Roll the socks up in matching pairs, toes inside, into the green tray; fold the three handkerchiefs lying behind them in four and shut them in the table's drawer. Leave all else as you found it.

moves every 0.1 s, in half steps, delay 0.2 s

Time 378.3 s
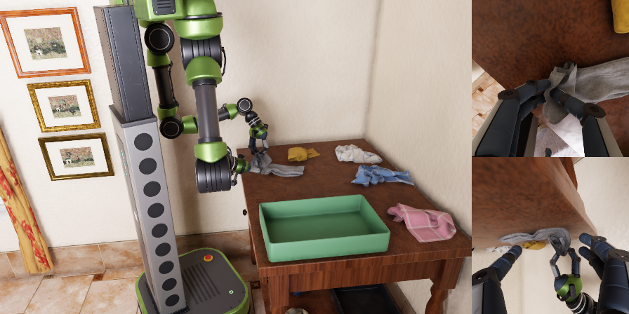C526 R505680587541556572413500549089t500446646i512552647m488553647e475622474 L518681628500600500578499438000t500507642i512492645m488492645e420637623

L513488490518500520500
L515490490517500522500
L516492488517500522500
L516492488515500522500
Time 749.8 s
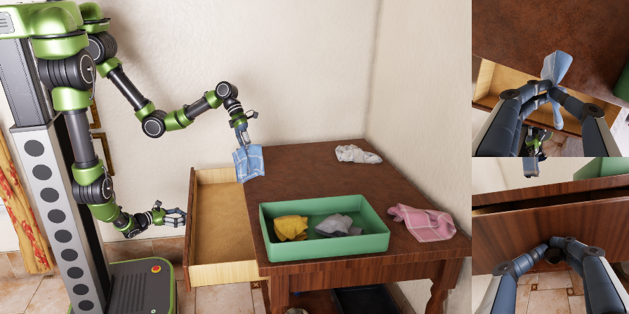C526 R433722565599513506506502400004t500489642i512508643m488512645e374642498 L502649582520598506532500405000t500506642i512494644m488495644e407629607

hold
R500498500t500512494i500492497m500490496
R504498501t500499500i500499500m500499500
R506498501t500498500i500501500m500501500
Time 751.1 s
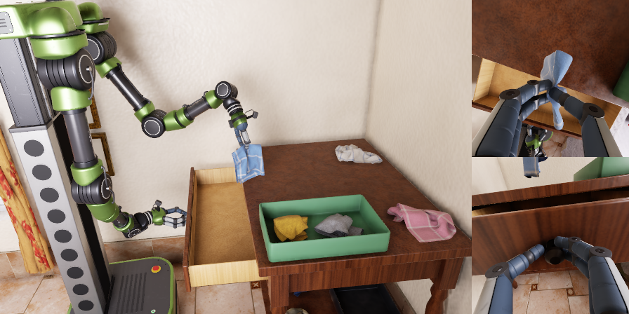C526 R433721565599513507506502400022t500480642i512516643m488523645e374642498 L502649582520598506532500405000t500506642i512494644m488495644e407629607

Rt500482503i500523504
Rt500483502i500522503m500503500
Rt500494502i500512503m500497500
Rt500508499i500498501m500493499
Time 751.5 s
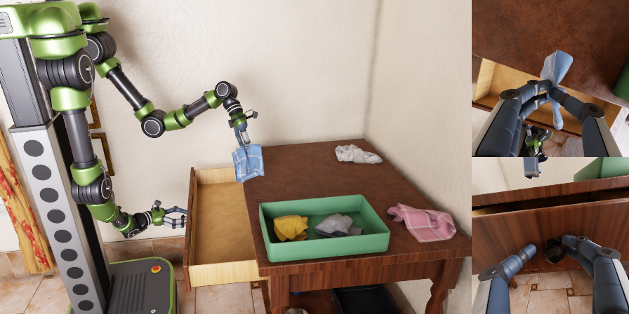C526 R432721565599512507507502400047t500467645i512528645m488534647e374642498 L502649582520598506532500405000t500506642i512494644m488495644e407629607

Rt500522494i500486497m500484496
Rt500534488i500476494m500477493
Rt500531487i500474493m500478493
Rt500488504i500506503m500508502
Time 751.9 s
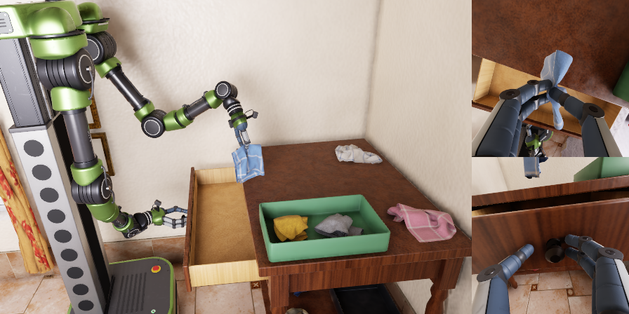C526 R433721565599512506506502400043t500469645i512530645m488528646e374642498 L502649582520598506532500405000t500506642i512494644m488495644e407629607

Rt500478508i500519507m500515505
Rt500474508i500525508m500519505
Rt500475506i500524507m500515504
Rt500479504i500521505m500507501
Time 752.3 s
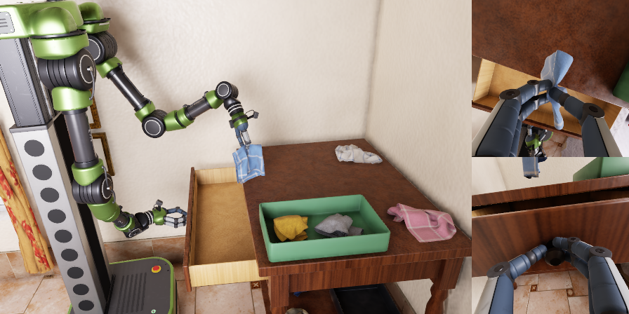C526 R434721565599512506506502400018t500483641i512515642m488521645e375642498 L502649582520598506532500405000t500506642i512494644m488495644e407629607

Ri500520504m500498500
Rt500487502i500519503m500495499
Rt500491501
Rt500494500i500517502
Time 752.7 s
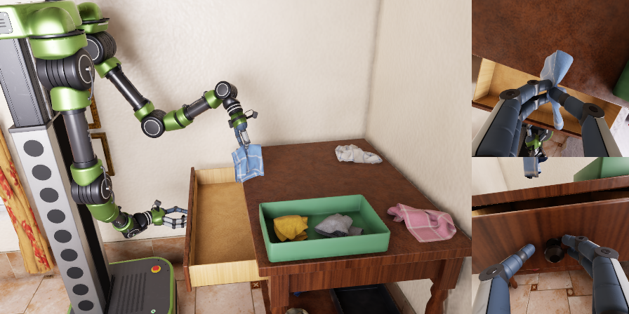C526 R432721565599512507507502400048t500465647i512527646m488534648e374642498 L502649582520598506532500405000t500506642i512494644m488495644e407629607

Rt500495500
Rt500497500
Rt500499500
Rt500501500
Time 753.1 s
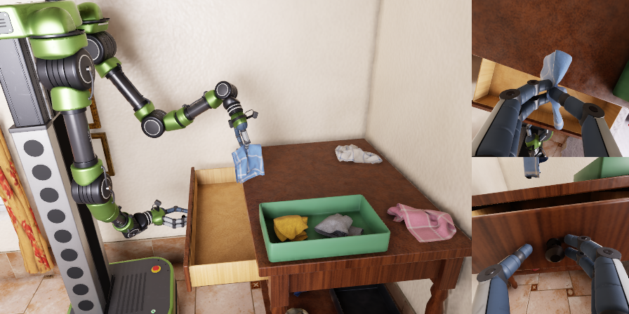C526 R433721565599512507506502400050t500462647i512530646m488530647e374642498 L502649582520598506532500405000t500506642i512494644m488495644e407629607

Rt500502500i500514503
Rt500503500
Rt500504500i500513503
Rt500505500
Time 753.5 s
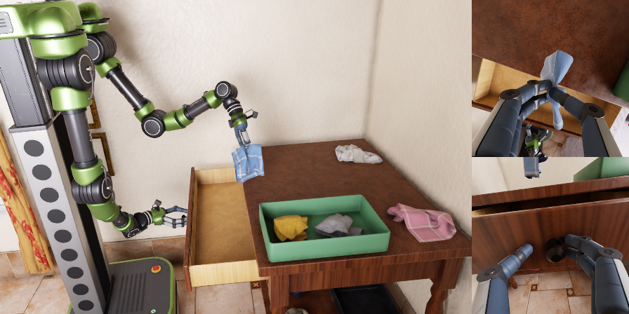C526 R433721566599512506506502400050t500463646i512531646m488530647e375642498 L502649582520598506532500405000t500506642i512494644m488495644e407629607

Rt500506500i500512503
R511502496t500507499
R505502495t500507499i500511503
R495502495t500507499i500511503
R483502495t500503500i500511503
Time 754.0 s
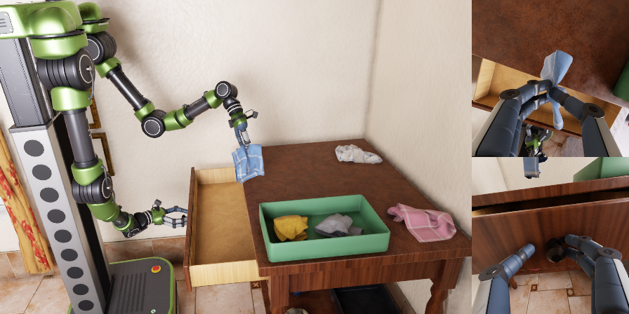C526 R433721566599512506506502400045t500468646i512531647m488530647e375642499 L502649582520598506532500405000t500506642i512494644m488495644e407629607

R473502495t500499500
R464500495i500501500
R458500496i500492498
R460500496i500490497
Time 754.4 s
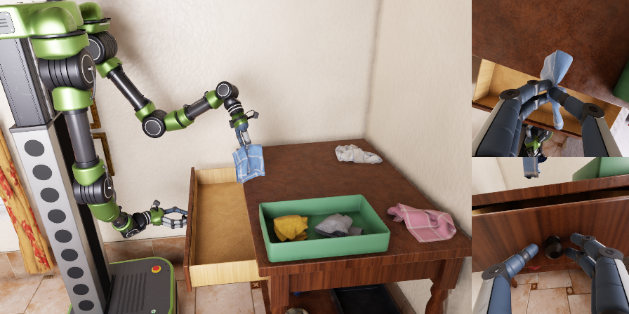C526 R431721565599513506505502400046t500472646i512540650m488530647e375642498 L502650582520598506532500405000t500506642i512494644m488495644e407629607

R467500499t500503500i500495498m500495500
R478498501501498504500i500493499
R487494507504496507500t500503500i500494500
R496490511506494511500
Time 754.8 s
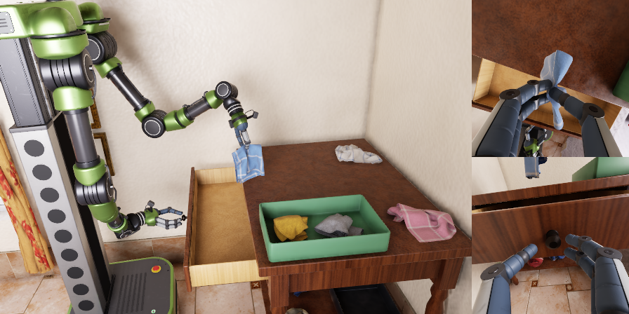C526 R425721565599513506506502400041t500472646i512532647m488528647e376642498 L502649582520598506532500405000t500506642i512494644m488495644e407629607

R501484516509490514500t500503499i500498499m500498499
R506474519510488518500t500501500i500498500m500500499
R508466521512486520500
R508454521513484522500i500499500m500501500
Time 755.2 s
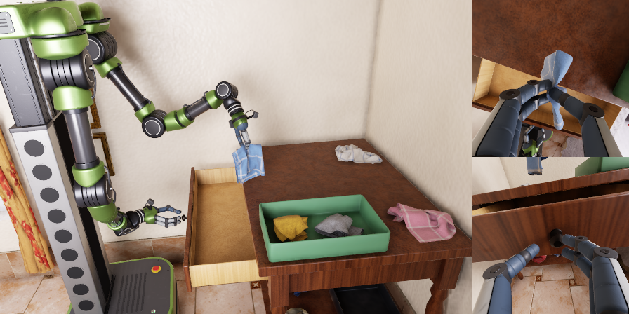C526 R424720566598519510509506401034t500475645i512526647m488524647e377642494 L502649582520598506532500405000t500506642i512494644m488495644e407629607

R510446518512484520500t500499500
R511438516510484520500
R513434516508486517500m500501501
R515434511506488517500
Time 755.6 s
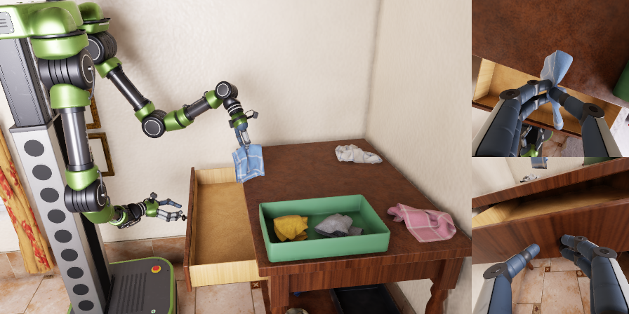C526 R425714570594529519515514402034t500474645i512525647m488524646e375639483 L502649582520598506532500405000t500506642i512494644m488495644e407629607

R515434511505490515500
R518436510503490514500
R520440510501492514500
R527448511499494515500
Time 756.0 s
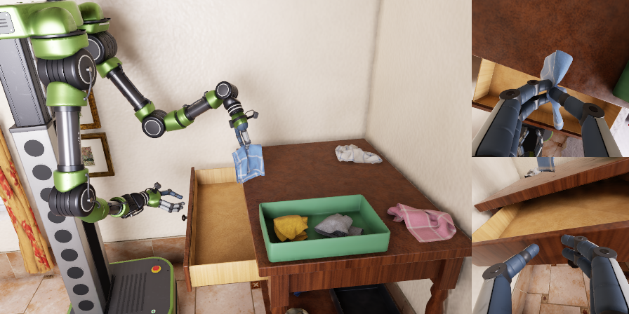C526 R428704572589538526520519404035t500474645i512525647m488525646e370636473 L502649582520598506532500405000t500506642i512494644m488495644e407629607

R529454512499496515500
R533458512497498515500
R537460511497498515500
R538460506497498515500
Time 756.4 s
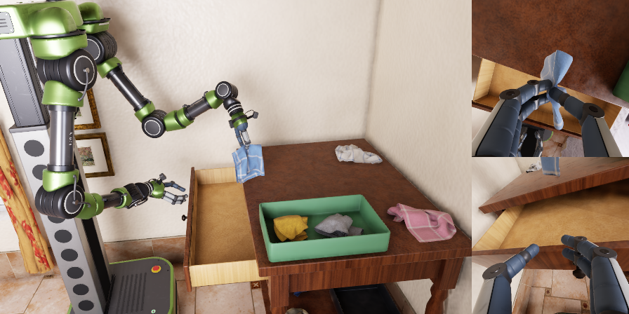C526 R432697574585545528522520404035t500474645i512525647m488525646e362634470 L502649582520598506532500405000t500506642i512494644m488495644e407629607

R539460502497498513500
R540460496497498513500
R541460492496498511500
R542460485496498511500
